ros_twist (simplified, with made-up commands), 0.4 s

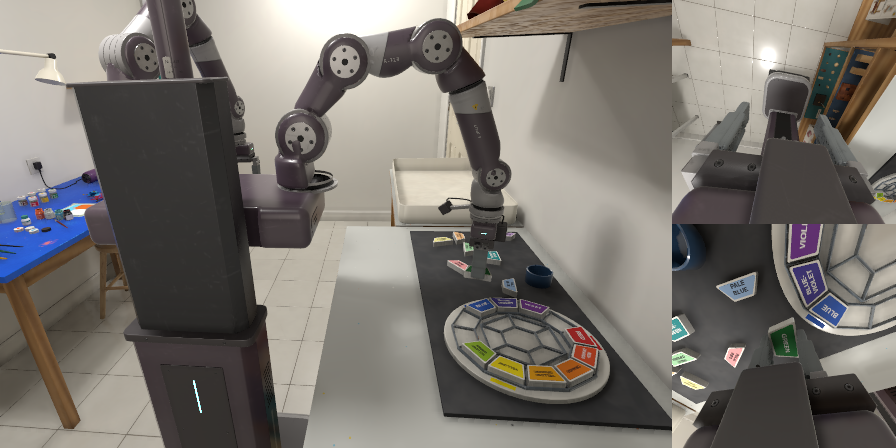R 77 -571 905, 1 0 -100, -96 29 -1, 36. L 343 71 1023, 0 0 -100, 0 -100 0, 94. Base. Camera -718 -346 1342, 92 12 -38, 11 -99 -4

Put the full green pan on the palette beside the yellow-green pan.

right_twist: {linear: {x: -0.231, y: 0.075, z: 0.000}, angular: {x: 0.00, y: 0.00, z: -1.74}}
right_gripper: {position: 0.026}
left_twist: {linear: {x: -0.001, y: 0.000, z: 0.000}, angular: {x: 0.00, y: 0.00, z: 0.00}}
left_gripper: {position: 0.094}
cmd_vel: {linear: {x: 0.000, y: 0.000}, angular: {z: 0.000}}
